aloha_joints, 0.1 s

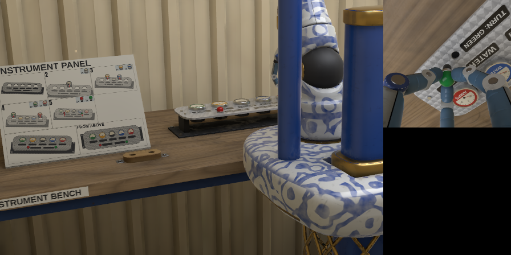R joints 10 30 -11 99 8 52 -39, 513 -149 123, 1 0 -100, 97 25 1, 14, tips 0 -15 145, 13 8 145, -14 8 146. Torso joints 571. Base. Camera -1226 776 554, 91 -31 -28, -33 -94 -4
[0.174, 0.526, -0.194, 1.720, 0.133, 0.902, -0.680, 0.10, 0.000, -0.015, 0.145, 0.013, 0.008, 0.145, -0.014, 0.008, 0.146, 0.571, 0.000, 0.000, 0.000]

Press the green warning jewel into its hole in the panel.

[0.172, 0.524, -0.195, 1.721, 0.131, 0.899, -0.677, 0.00, 0.000, 0.003, 0.135, -0.010, -0.005, 0.130, 0.009, -0.005, 0.129, 0.571, 0.000, 0.000, 0.000]
